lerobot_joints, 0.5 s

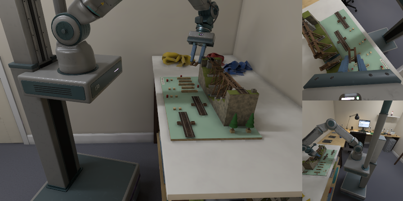R joints -8 49 35 88 -44 83 -19, 530 179 159, -13 -50 -85, -97 24 1, 25. Torso joints 555. Base. Camera 548 -745 440, -21 86 -47, 97 23 0
{"j1.pos": -7.9, "j2.pos": 49.0, "j3.pos": 34.7, "j4.pos": 87.6, "j5.pos": -43.9, "j6.pos": 83.1, "j7.pos": -19.2, "grip.pos": 23, "t1.pos": 555.1, "forward.pos": 0.0, "left.pos": 0.0, "turn_left.pos": 0.0}

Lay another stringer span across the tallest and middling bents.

{"j1.pos": -6.5, "j2.pos": 52.8, "j3.pos": 34.0, "j4.pos": 79.4, "j5.pos": -58.8, "j6.pos": 77.1, "j7.pos": -46.6, "grip.pos": 17, "t1.pos": 555.2, "forward.pos": 0.0, "left.pos": 0.0, "turn_left.pos": 0.0}
